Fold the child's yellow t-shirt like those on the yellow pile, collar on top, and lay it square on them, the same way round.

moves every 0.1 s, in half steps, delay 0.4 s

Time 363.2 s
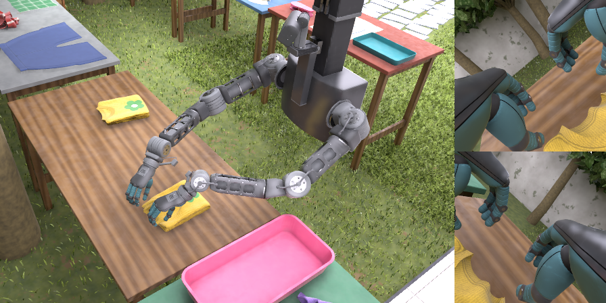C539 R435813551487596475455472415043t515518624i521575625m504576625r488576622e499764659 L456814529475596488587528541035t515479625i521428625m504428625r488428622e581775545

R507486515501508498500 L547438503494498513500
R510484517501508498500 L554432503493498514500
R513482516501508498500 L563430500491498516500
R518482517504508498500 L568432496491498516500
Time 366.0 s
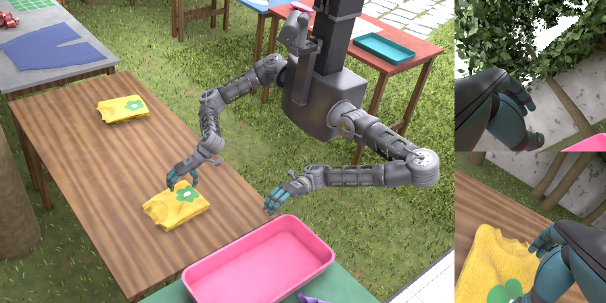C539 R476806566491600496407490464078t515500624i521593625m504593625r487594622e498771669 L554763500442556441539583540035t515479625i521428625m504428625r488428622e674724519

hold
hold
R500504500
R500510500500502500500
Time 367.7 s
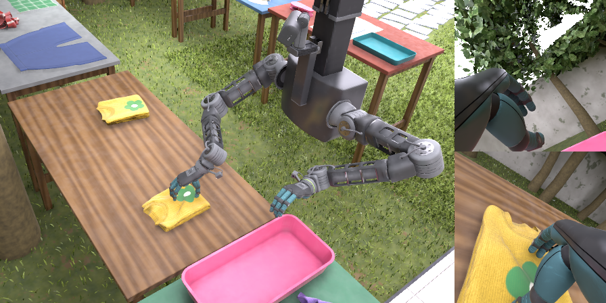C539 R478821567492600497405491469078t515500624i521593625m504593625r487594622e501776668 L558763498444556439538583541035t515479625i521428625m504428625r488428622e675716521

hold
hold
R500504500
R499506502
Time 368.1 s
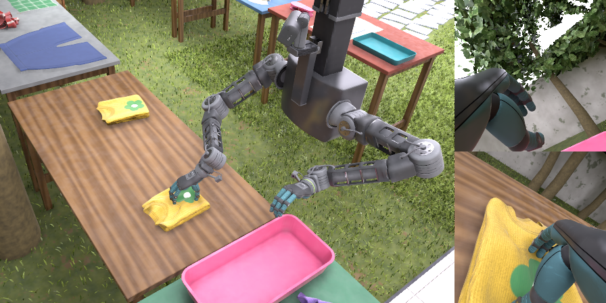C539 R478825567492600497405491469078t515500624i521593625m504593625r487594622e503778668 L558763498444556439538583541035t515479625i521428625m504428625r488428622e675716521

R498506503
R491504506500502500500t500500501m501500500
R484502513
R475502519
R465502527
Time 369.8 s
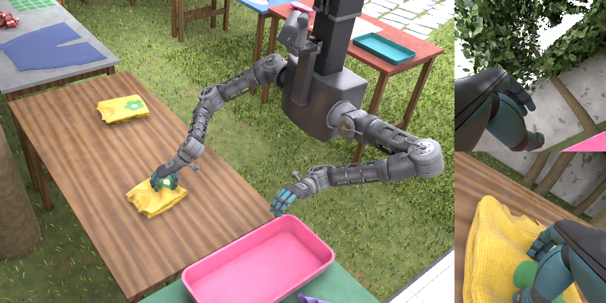C539 R454826584492600498404492472058t516511625i521583626m504585625r488583622e497775683 L558763498444556439538583541035t515479625i521428625m504428625r488428622e675716522

R442500542500502500500r500498500
R442500542500504500500i500499500m500499500e492486519
R443500541m500499500
R447502539499502502500r500499500
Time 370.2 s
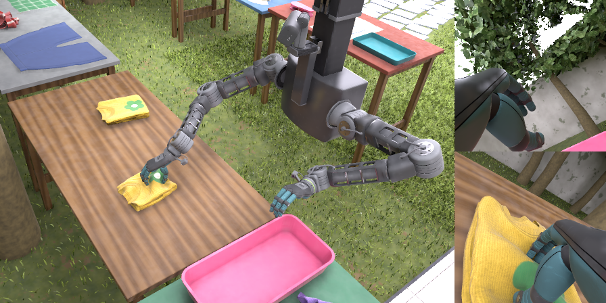C539 R441826593492600498404492474055t516511624i521580626m504581625r488577622e495773689 L558763498444556439538583541035t515479625i521428625m504428625r488428622e675716521

R453502533499502502500t499502500m500499500r500499500
R465502527
R471500521500502500500m500499500
R480500515r500499500
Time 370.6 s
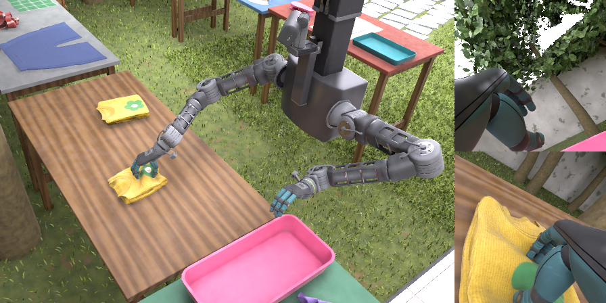C539 R430826602492600498403492476054t516511624i521579626m504580625r488575622e494771693 L558763498444556439538583541035t515479625i521428625m504428625r488428622e675716522

R486500510i500499500
Rm500499500
hold
Rt500502500r500499500
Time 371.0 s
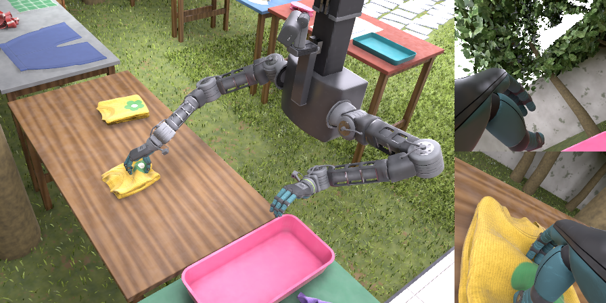C539 R422826607492600498403492477053t515512624i521579626m504579625r488574622e493770695 L558763498444556439538583541035t515479625i521428625m504428625r488428622e675716522

Rm500499500
hold
hold
Ri500499500
hold
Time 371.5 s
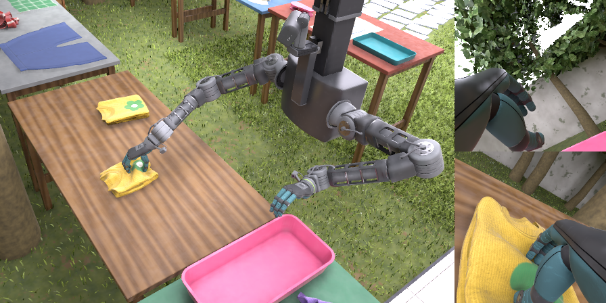C539 R420826609492600498403491477051t515512624i521578626m504578625r488573622e493769695 L558763498444556439538583541035t515479625i521428625m504428625r488428622e675716522

hold
Rt500502500
Rr500499500
hold
Rm500499500
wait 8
Rt500501500m500501500r500501500
Rt500496501i500506501m500506501r500508500
Rt500489500i500514500m500514500r500516501
Rt500486500i500517499m500516500r500517500
R500502500t500487499i500512499m500514499r500516499
Rt500490500m500507500
Rt500494499
hold
Rt500497499r500499500
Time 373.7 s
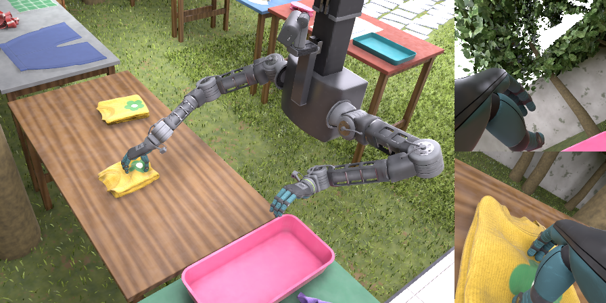C539 R420826609492600498403491477070t515505625i521589626m504589625r488586623e493769695 L558763498444556439538583541035t515479625i521428625m504428625r488428622e675716521

Rt500506501i500496500m500497500r500494500
Rt500512502i500493501m500496500
Rt500510502i500494501r500495500
Rt500505500i500497500r500497500
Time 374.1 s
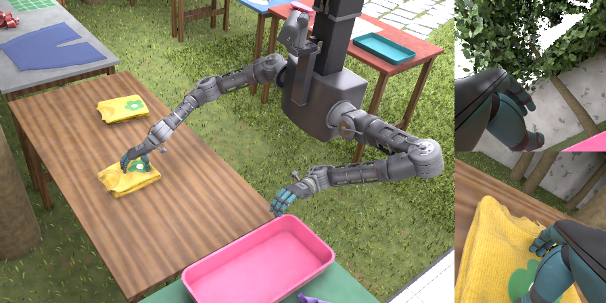C539 R420826609492600498403492477085t515496624i521595625m504596625r488595621e493769695 L558763498444556439538583541035t515479625i521428625m504428625r488428622e675716521

Rt500501500i500500499
Rt500499500i500502500
Ri500501500m500499500r500498500
hold
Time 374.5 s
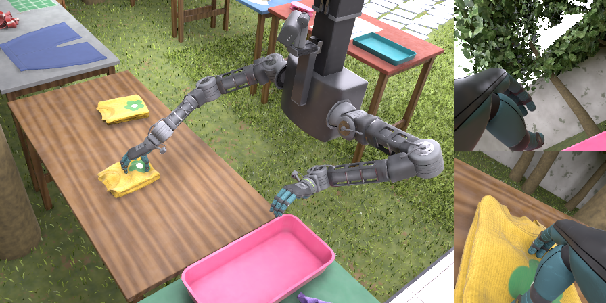C539 R420826609492600498403492477073t515503625i521590626m504593625r488590621e493769695 L558763498444556439538583541035t515479625i521428625m504428625r488428622e675716522

hold
Rt500499499
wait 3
Rt500496500i500505500m500503500r500509500
hold
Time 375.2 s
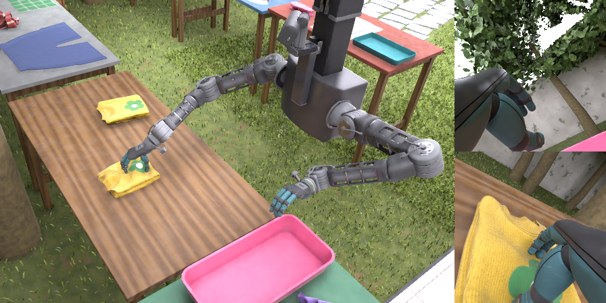C539 R420826609492600498403492477074t515502625i521590626m504592625r488587621e493769695 L558763498444556439538583541035t515479625i521428625m504428625r488428622e675716522

Rr500507500
hold
hold
hold
hold
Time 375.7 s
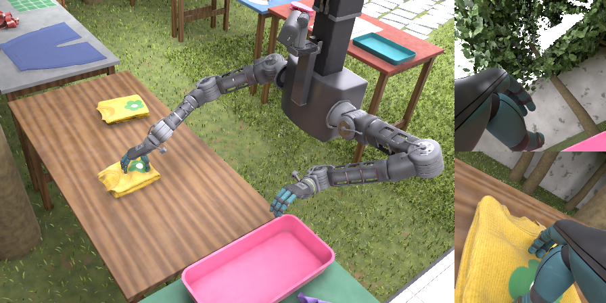C539 R420826609492600498403492477079t515499625i521593626m504594625r488593622e493769695 L558763498444556439538583541035t515479625i521428625m504428625r488428622e675716522

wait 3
R501502503
R498502506500502500500 B500500502
R498500511 B500500504
R497500515502502501500 B500500506
R496502519502502501500 B500500507
R496502524500504500500 B500500508
R495502528 B500500510
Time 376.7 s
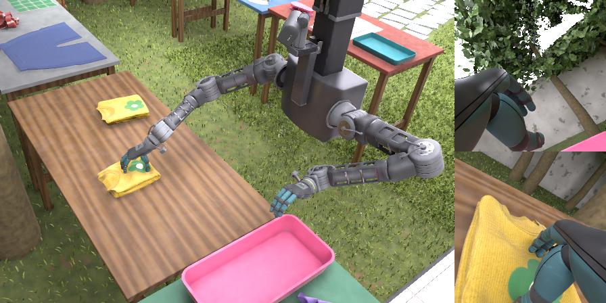C539 R420826609492600498403492478081t515498625i521594626m504594625r488595622e493769695 L558763498444556439538583541035t515479625i521428625m504428625r488428622e675716522

R495502533500504500500 B500500512
R493502534500506500500 B500500513
R493500539500508500500e498492530 B500500514
R492500543500506500500 B500500516
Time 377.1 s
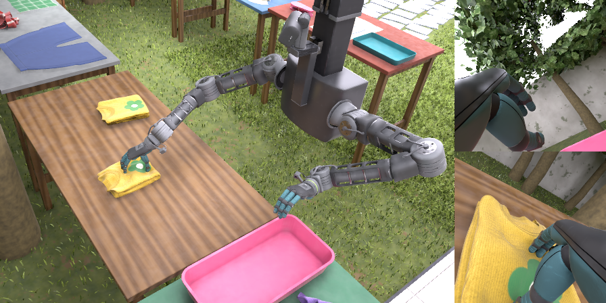C539 R420826609492600498403492477081t515498625i521594626m504595625r488595622e492769695 L561763497445556438537583542035t515479625i521428625m504428625r488428622e677716523

R492500548500506500500 B500500517
R490502549500508500500 B500500519
R491502552500508500500 B500500520
R489502555500508500500 B500500521
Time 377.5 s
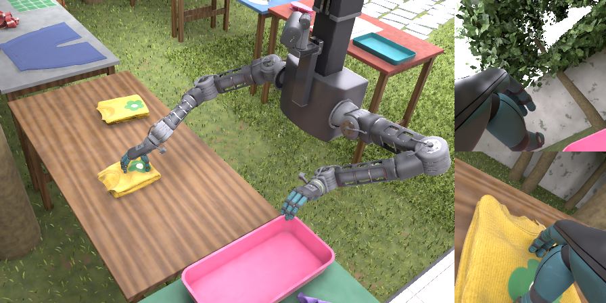C539 R420826609492600498403492478081t515498625i521594626m504595625r488595622e491769696 L567763495447556436535583543035t515479625i521428625m504428625r488428622e682716525

R489500558500508500500 B500500521
R488502560500510500500 B500500522
R489502563500510500500 B500500523
R487502564500510500500 B500500524
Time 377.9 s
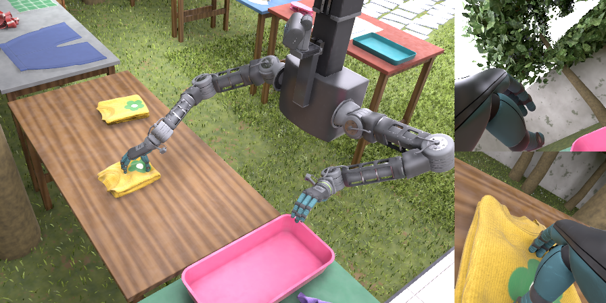C539 R420826609492600498403492477081t515498625i521594626m504595625r488595622e488768697 L575763493451556433533583545035t515479625i521428625m504428625r488428622e688716529

R488502567500510500500 B500500525
R488500567500510500500e503480548 B500500526
R488502567500510500500e503478548 B500500526
R487502569500510500500 B500500526
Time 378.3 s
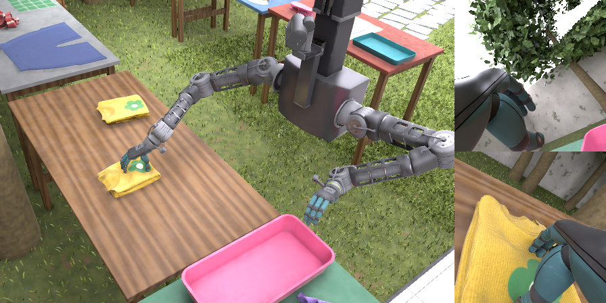C539 R420826609492600498403492478082t515498625i521594626m504595625r488595622e486766699 L585763491455556430530583547035t515479625i521428625m504428625r488428622e695716535

R488502567500510500500 B500500526
R487500569500510500500 B500500526
R488502567500510500500 B500500526
R487502569500510500500 B500500526
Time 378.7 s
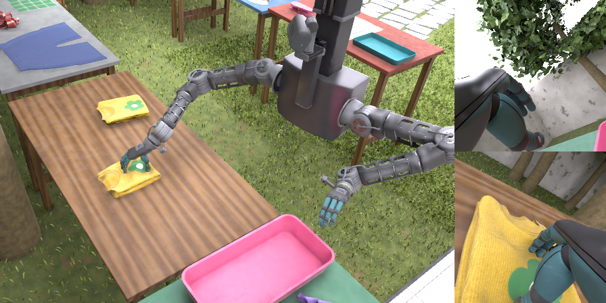C539 R420826609492600498403492478082t515498625i521594626m504595625r488595622e482763699 L597763490461556427526583549035t515479625i521428625m504428625r488428622e703716541

R488502567500510500500 B500500526
R488500567500510500500 B500500525
R489500565500510500500 B500500524
R489502563500510500500 B500500524
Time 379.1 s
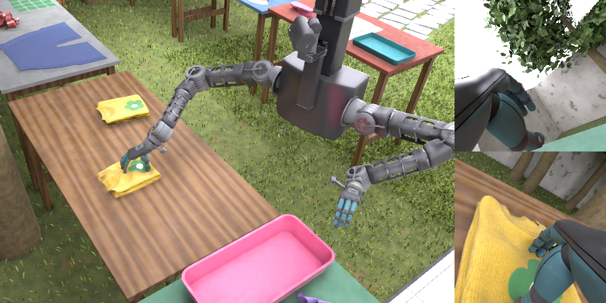C539 R420826609492600498403492477082t514498625i521594626m504595625r488595622e480759699 L609763489466556424523583551035t515479625i521428625m504428625r488428622e711716548

R490502561502510501500 B500500524
R489502558500508500500 B500500523
R490500556500508500500 B500500522
R489500555500508500500 B500500521
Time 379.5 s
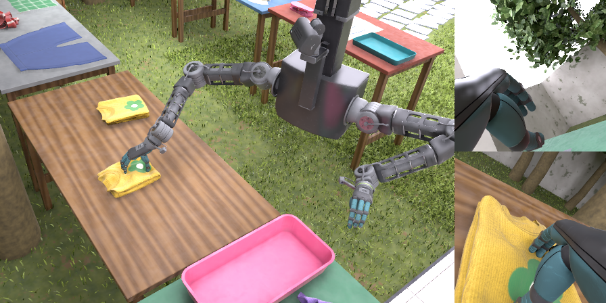C539 R420826609492600498403492477082t515498625i521594626m504595625r488595622e477754699 L620763490472556422519583553035t515479625i521428625m504428625r488428622e718716556

R491502552500508500500 B500500520
R490502549500508500500 B500500518
R491502545500508500500 B500500517
R492500540500506500500 B500500516
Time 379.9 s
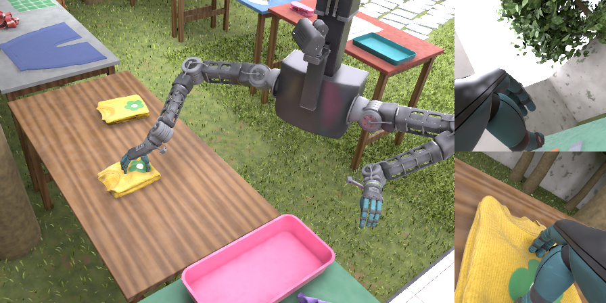C539 R420826609492600498403491477082t514498625i521594626m504595625r488595622e475748697 L630763491477556420515583554035t515479625i521428625m504428625r488428622e724716563

R494502537500506500500 B500500515
R493502534 B500500513
R494500530500504500500 B500500512
R495500525500504500500 B500500510
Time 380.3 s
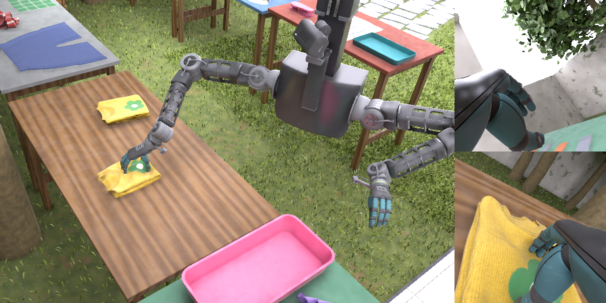C539 R420826609492600498403491477082t514498625i521594626m504595625r488595622e474743695 L639763492481556419513583555035t515479625i521428625m504428625r488428622e728716570

R497502522500504500500 B500500509
R496502519 B500500507
R497502515500502500500 B500500506
R498502511 B500500504
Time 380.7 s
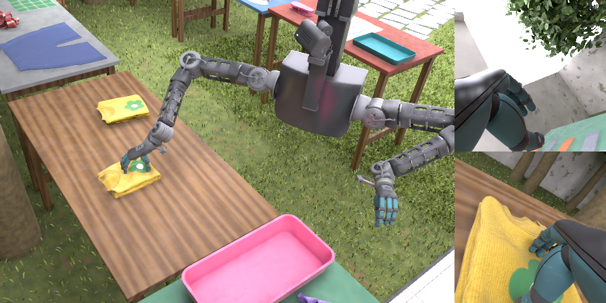C539 R420826608492600498403491477082t514498625i521594626m504595625r488595622e473738693 L644763493484556419511583555035t515479625i521428625m504428625r488428622e731716574

hold
hold
R500500500
hold
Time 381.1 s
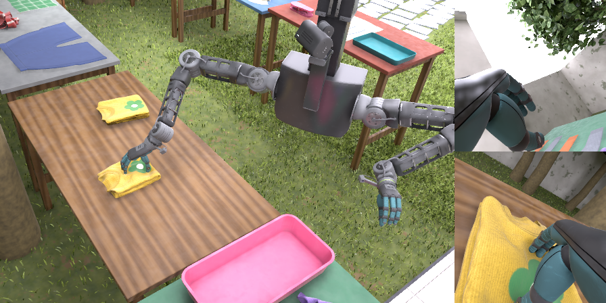C539 R420826608492600498403492477082t514498625i521595626m504595625r488595622e473736692 L647763494486556418509583555035t515479625i521428625m504428625r488428622e733716577

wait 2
R500500500
L500506500
R500498500e502506504 L500512500e500512500
Re503510507 L500520500e500518500
Re504514508 L500524500e499524502
Re504514508 L500528500e500528500
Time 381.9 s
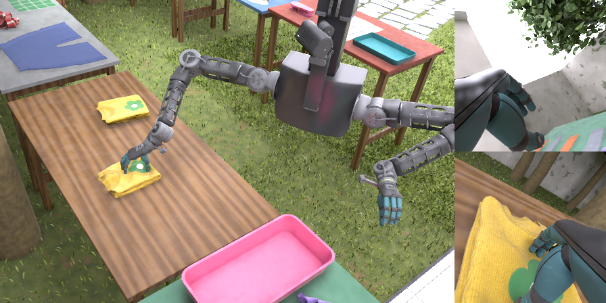C539 R420826609492600498403492477082t515498625i521595626m504595625r488595622e473736692 L648763494486556418509583555035t515479625i521428625m504428625r488428622e733716577

Re503520509 L500534500e500534500
Re505522511 L500538500e500538500
Re505524511 L500542500e500542500
Re506524512 L500542500e500544500
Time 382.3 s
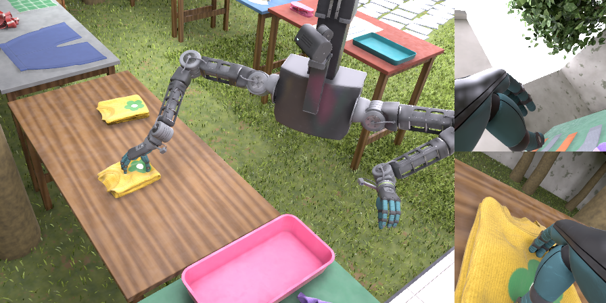C539 R420826609492600498403491477082t515498625i521595626m504595625r488595622e473737693 L648767494486556418509583555035t515479625i521428625m504428625r488428622e733720577

Re505526511 L500542500e500544500
Re505526511 L500544500e500544500
Re506528509 L500544500e500542500
Re508530510 L500542500e499540502
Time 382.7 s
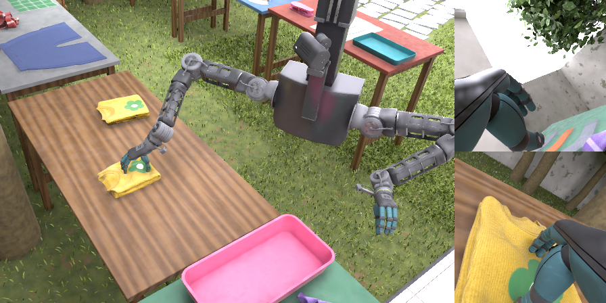C539 R420826609492600498403492477082t515498625i521595626m504595625r488595622e474742695 L648776494486556418509583555035t515479625i521428625m504428625r488428622e733728577

R500500500e506528509 L500538500e501538503
Re504526508 L500532500e501534503
Re504520505 L500528500e500528500
R500502500 L500522500e500522500
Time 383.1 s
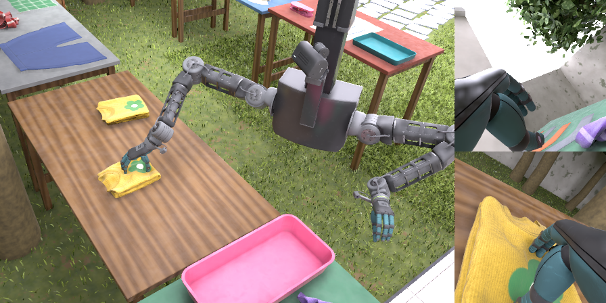C539 R420826609492600498403491477082t515498625i521595626m504595625r488595622e475747697 L648785494486556418509583555035t515479625i521428625m504428625r488428622e733737577

L500516500
L502510501
hold
hold
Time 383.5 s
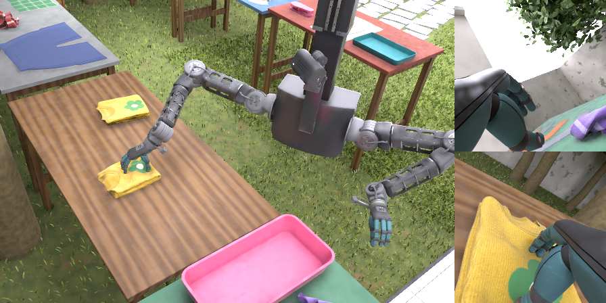C539 R420826609492600498403491477082t515498625i521595626m504595625r488595622e477752699 L648791494486556418509583555035t515479625i521428625m504428625r488428622e733744577

hold
R499502502
R494502505
R486502510500502500500
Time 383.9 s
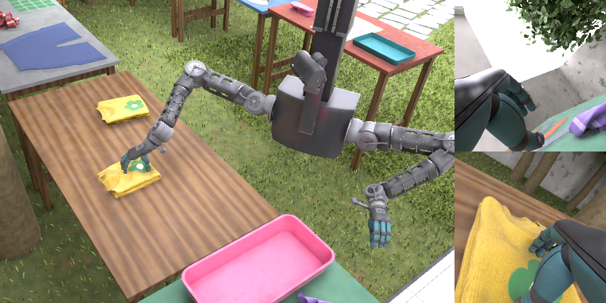C539 R420826609492600498403492477082t515498625i521595626m504595625r488595622e477753699 L648793494486556418509583555035t515479625i521428625m504428625r488428622e733746577

R480500515
R472500520500502500500
R466500525
R458502529500504500500
R453500533
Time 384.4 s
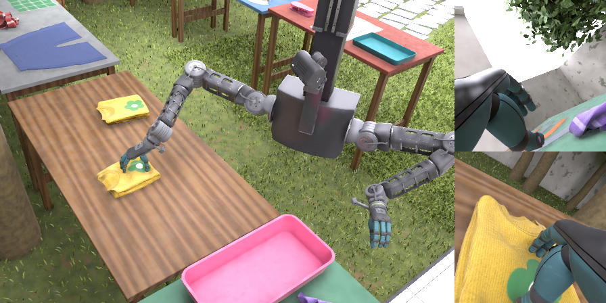C539 R418826610492600498403492477082t515498625i521595626m504595625r488595622e477753699 L648793494486556418509583555035t515479625i521428625m504428625r488428622e733746577

R448500537499504502500
R444500539499506502500
R443502541
R443500541502504501500
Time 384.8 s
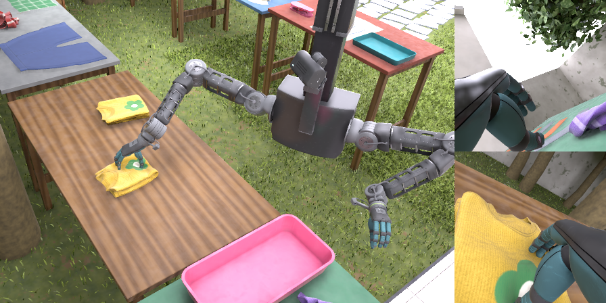C539 R411826615492600498403492479082t515498624i521595626m504595625r488595622e477752700 L648793494486556418509583555035t515479625i521428625m504428625r488428622e733746577

R443500541502504501500
R441500540500506500500e498514499
R441500540499506502500
R443500541
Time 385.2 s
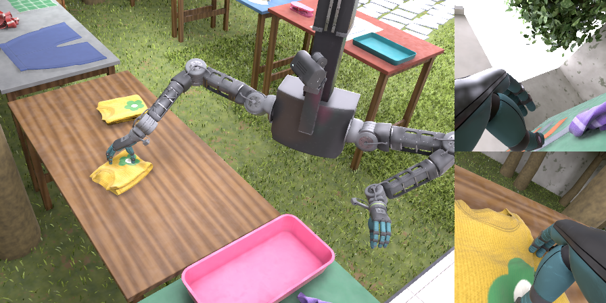C539 R400826623492600498402492482082t515497624i521595626m504595625r488595622e478751700 L648793494486556418509583555035t515479625i521428625m504428625r488428622e733746577

R443500541501504503500
R443502541500506500500
R442500538500506500500
R441500540
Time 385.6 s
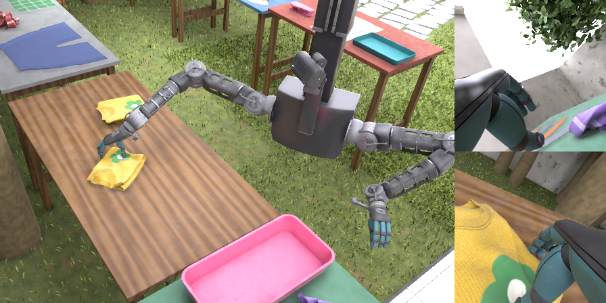C539 R388826632491600499401491486082t515498624i521595626m504595625r488595622e477753699 L648793494486556418509583555035t515479625i521428625m504428625r488428622e733746577

R443500541501504503500
R443500541501506503500
R443500541
R441500540499504502500
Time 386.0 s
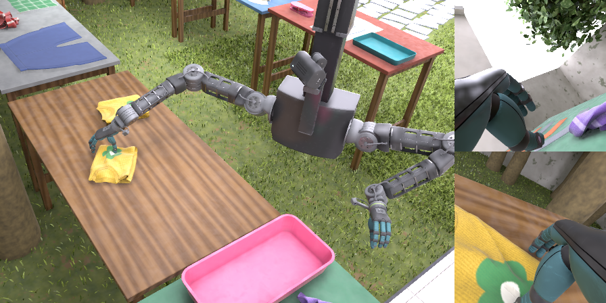C539 R376826640492600499401492489082t515497625i521595626m504595625r488595622e476757697 L648793494486556418509583555035t515479625i521428625m504428625r488428622e733746577

R444500539501506503500
R449500535
R454500532502504501500
R461500529
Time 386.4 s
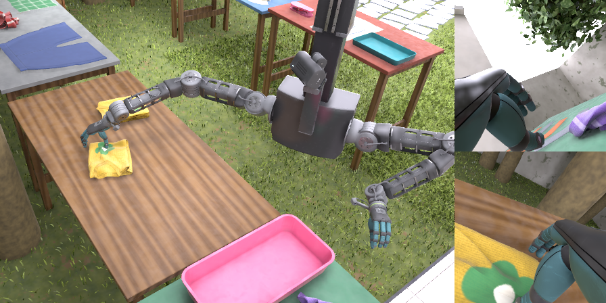C539 R364826649491600499401491492083t515497624i521595626m504595625r488595622e473763693 L648793494486556418509583555035t515479625i521428625m504428625r488428622e733746577

R467500523501504503500
R476502517
R485502511500502500500
R490502508
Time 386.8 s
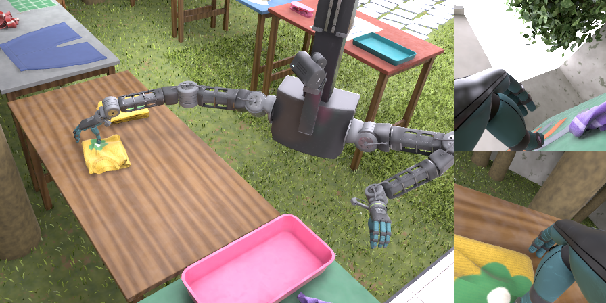C539 R354826655491600499401491495083t515497624i521595626m504595625r488595622e470771684 L648793494486556418509583555035t515479625i521428625m504428625r488428622e733746577

hold
hold
hold
hold
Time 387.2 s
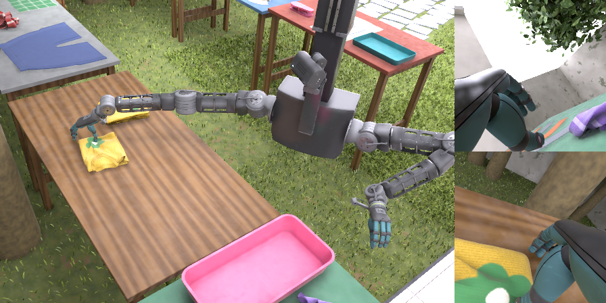C539 R350826659491600499400491496083t515497624i521595626m504595625r488595622e469775672 L648793494486556418509583555035t515479625i521428625m504428625r488428622e733746577

hold
hold
hold
L500500500
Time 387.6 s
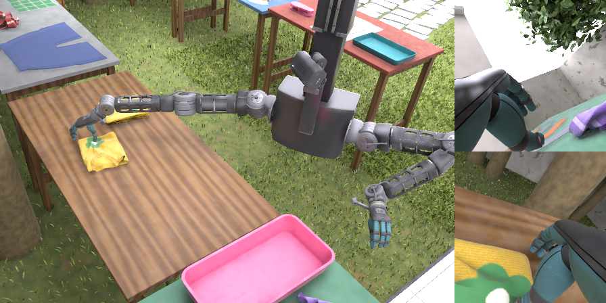C539 R350827659491600499400491496083t515497624i521595626m504595625r488595622e468774667 L648793494486556418509583555035t515479625i521428625m504428625r488428622e733746577

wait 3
R500498500
R500494500
R502486501502496501500
R503478499
R504470501499494502500
R507466497497492501500
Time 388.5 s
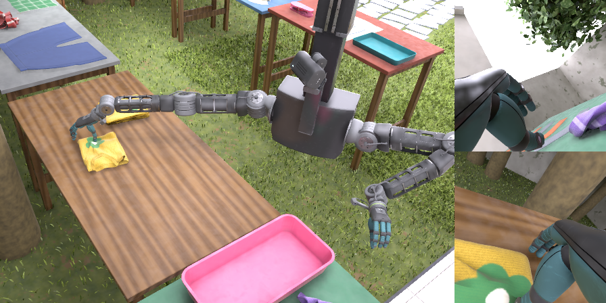C539 R350826659491600499400491496083t515497624i521595626m504595625r488595622e468774668 L648793494486556418509583555035t515479625i521428625m504428625r488428622e733746577

R509464497500492500500
R512468496500492500500
R515474496500486500500
R518480495500478500500
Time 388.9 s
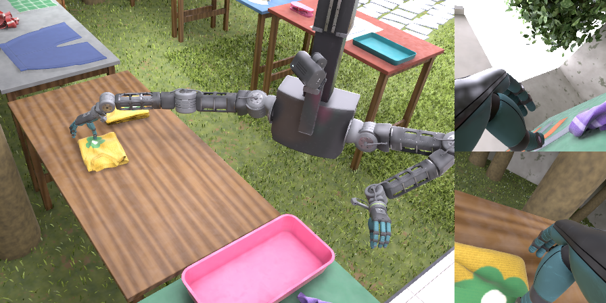C539 R350822659490600500401490494082t515498625i521595626m504595625r488595622e469773674 L648793494486556418509583555035t515479625i521428625m504428625r488428622e733746577

R525484493501470498500
R530486489501464498500
R535486488501462498500
R539486486499462497500
